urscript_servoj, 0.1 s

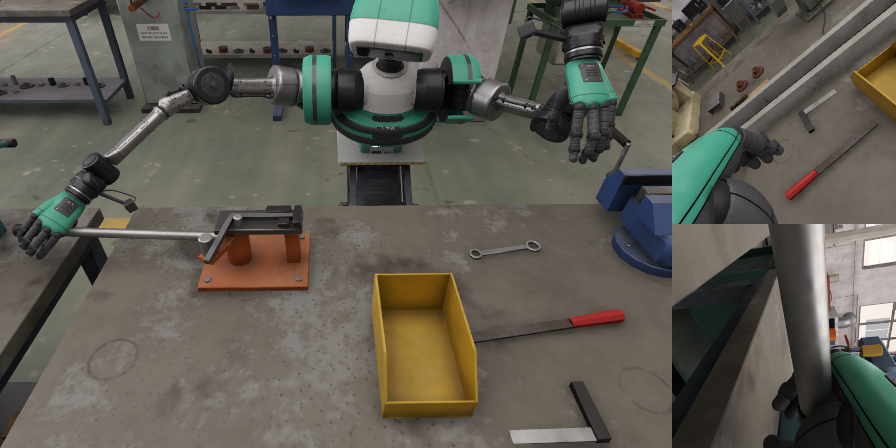R joints -38 120 -11 48 -111 -11 -147, 547 -824 45, 21 -68 -70, 97 6 23, 22, tips 14 28 124, 21 65 125, 4 65 125, -12 65 122, -27 68 109. L joints 104 38 -34 86 56 -115 26, 567 263 327, 1 0 -100, -100 0 -1, 96, tips 15 12 123, 21 -106 124, 4 -106 125, -13 -107 122, -28 -104 102. Torso joints 162. Camera 1270 -167 707, -77 1 -64, 1 100 0
servoj([-0.6620, 2.0933, -0.1943, 0.8382, -1.9440, -0.1954, -2.5711]) # right
rq_move(197) # right
set_thumb([0.014, 0.028, 0.124]) # right
set_index([0.021, 0.065, 0.125]) # right
set_middle([0.004, 0.065, 0.125]) # right
set_ring([-0.012, 0.065, 0.122]) # right
set_little([-0.027, 0.068, 0.109]) # right
servoj([1.8155, 0.6667, -0.5932, 1.4982, 0.9850, -2.0120, 0.4543]) # left
rq_move(0) # left
set_thumb([0.015, 0.012, 0.123]) # left
set_index([0.021, -0.106, 0.124]) # left
set_middle([0.004, -0.106, 0.125]) # left
set_ring([-0.013, -0.107, 0.122]) # left
set_little([-0.028, -0.104, 0.102]) # left
set_torso([0.162])

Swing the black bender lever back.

servoj([-0.7124, 2.1391, -0.1583, 0.8277, -1.9203, -0.1154, -2.5606]) # right
rq_move(238) # right
set_thumb([0.018, 0.035, 0.124]) # right
set_index([0.021, 0.064, 0.125]) # right
set_little([-0.027, 0.067, 0.109]) # right
